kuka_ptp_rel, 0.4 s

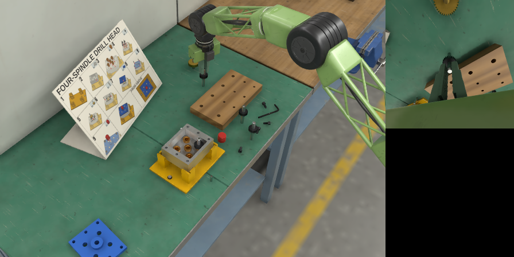R joints 17 57 59 0 64 11, 1049 -311 72, 0 0 -100, -47 -88 0, 11. Torso joints 572. Base. Camera 445 811 1202, 33 -57 -75, -86 -50 0

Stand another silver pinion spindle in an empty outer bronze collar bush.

PTP_REL {A1 -0.35, A2 -0.96, A3 0.86, A4 -0.01, A5 0.09, A6 0.35}
GRIP(0.0)
